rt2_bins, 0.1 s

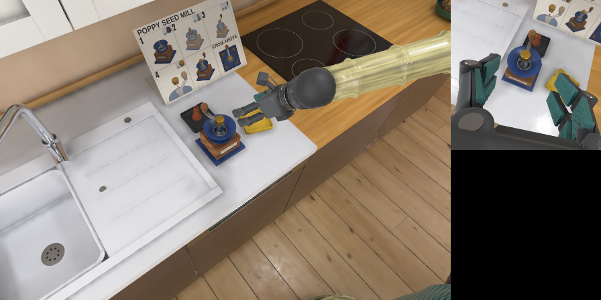R 752 -207 278, 65 1 -76, -10 -99 -10, 80. Camera 469 263 908, 34 -43 -84, -78 -62 0

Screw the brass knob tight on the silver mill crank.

0 127 128 129 126 126 132 74
